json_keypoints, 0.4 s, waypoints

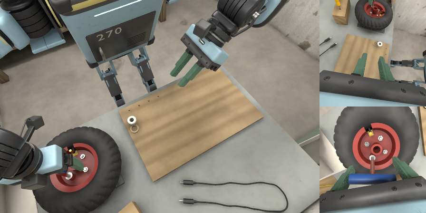R 471 -347 138, 0 1 -100, 21 98 1, 96. L 427 38 233, 0 -67 -74, -100 0 0, 30. Base. Camera 675 -144 620, -44 21 -87, 48 87 -3
{"right": {"points": [471.4, -347.7, 257.9, 459.0, -403.5, 137.5, 483.7, -290.0, 138.4]}, "left": {"points": [426.3, 119.1, 321.2, 401.6, 38.1, 232.7, 451.5, 38.3, 232.6]}, "base": [0.0, 0.0, 0.000]}

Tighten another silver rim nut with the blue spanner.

{"right": {"points": [470.9, -347.5, 257.8, 487.5, -382.8, 137.6, 454.4, -310.9, 138.0]}, "left": {"points": [426.5, 118.5, 321.7, 401.2, 37.4, 233.3, 452.0, 37.5, 233.2]}, "base": [-0.6, -0.1, 0.000]}
